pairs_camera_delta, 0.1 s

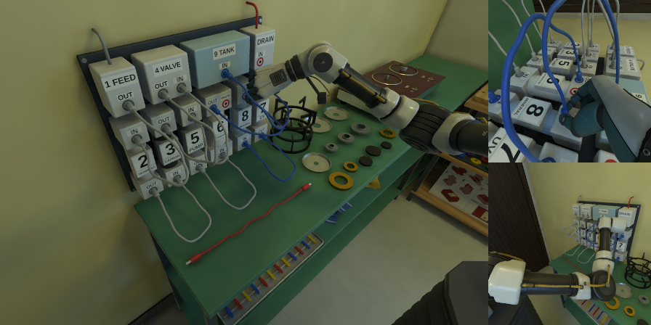R 22 -197 805, -54 9 84, -73 45 -51, 1, tips 18 36 123, 16 59 125, 7 45 62, -10 43 56, -22 42 51. Base. Camera 1481, 1 -74 -67

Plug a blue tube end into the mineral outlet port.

position x=+0 y=+0 z=+1 rotation rx=+0.3 ry=+0.0 rz=+0.2 grip=-1 thumb thumb_x=-1 thumb_y=+8 thumb_z=-4 index index_x=+1 index_y=-10 index_z=-4 middle middle_x=+0 middle_y=+0 middle_z=+0 ring ring_x=+0 ring_y=+0 ring_z=+0 little little_x=+0 little_y=+0 little_z=+0 | base forward=+0 left=+0 turn_left=+0.0
